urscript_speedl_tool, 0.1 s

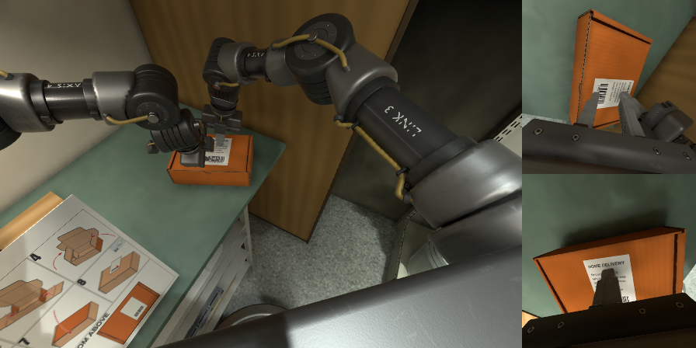R -133 521 527, -21 98 2, 98 21 -4, 0. L -160 472 441, 2 84 54, 4 -54 84, 34. Base. Camera 1389, 0 80 61, 100 0 0

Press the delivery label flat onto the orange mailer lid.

speedl(in_tool([-0.033, -0.016, -0.048, 0.00, 0.00, 0.00]), a=5) # right
rq_move(255) # right
speedl(in_tool([0.209, 0.048, -0.081, 0.50, -0.01, 0.00]), a=5) # left
rq_move(164) # left
set_base([0.000, 0.000, 0.00])
